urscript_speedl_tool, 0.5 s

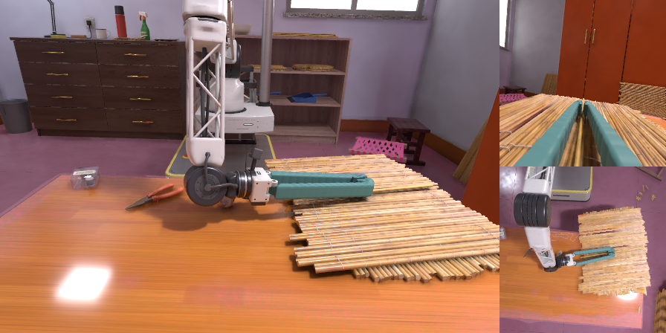R 300 347 729, 96 10 25, 25 0 -97, 4. Camera 830, 1 38 92, 100 -2 0

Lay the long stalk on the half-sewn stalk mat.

speedl(in_tool([-0.005, 0.001, 0.002, 0.00, 0.00, 0.00]), a=5)
rq_move(196)
